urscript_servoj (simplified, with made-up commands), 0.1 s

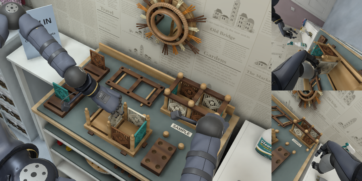R joints 83 75 -78 97 84 -59 8, 568 -397 1017, 1 0 -100, 96 26 1, 9, tips 15 30 124, 15 64 125, 6 44 74, -10 40 66, -21 39 59. L joints 98 21 -111 113 51 -40 22, 478 -66 936, 42 5 -91, -11 99 1, 3, tips 15 -38 125, 23 -56 125, 6 -56 126, -10 -42 56, -22 -42 51. Torso joints 687. Base. Camera -23 -618 1931, 48 43 -76, 68 -74 1
right: servoj([1.4554, 1.3017, -1.3564, 1.6978, 1.4636, -1.0279, 0.1456])
right: rq_move(230)
right: set_thumb([0.015, 0.030, 0.124])
right: set_index([0.015, 0.064, 0.125])
right: set_middle([0.006, 0.044, 0.074])
right: set_ring([-0.010, 0.040, 0.066])
right: set_little([-0.021, 0.039, 0.059])
left: servoj([1.7074, 0.3583, -1.9336, 1.9701, 0.8842, -0.7061, 0.3886])
left: rq_move(247)
left: set_thumb([0.015, -0.038, 0.125])
left: set_index([0.023, -0.056, 0.125])
left: set_middle([0.006, -0.056, 0.126])
left: set_ring([-0.010, -0.042, 0.056])
left: set_little([-0.022, -0.042, 0.051])
set_torso([0.687])
set_base([0.000, 0.000, 0.0000])

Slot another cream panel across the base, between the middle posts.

right: set_index([0.015, 0.063, 0.125])
right: set_middle([0.006, 0.043, 0.074])
left: servoj([1.7000, 0.3343, -1.9260, 1.9501, 0.8844, -0.7120, 0.3931])
left: rq_move(255)
left: set_thumb([0.016, -0.053, 0.120])
left: set_index([0.022, -0.049, 0.123])
left: set_middle([0.006, -0.048, 0.122])
left: set_little([-0.021, -0.041, 0.051])
set_base([0.000, 0.000, 0.0001])
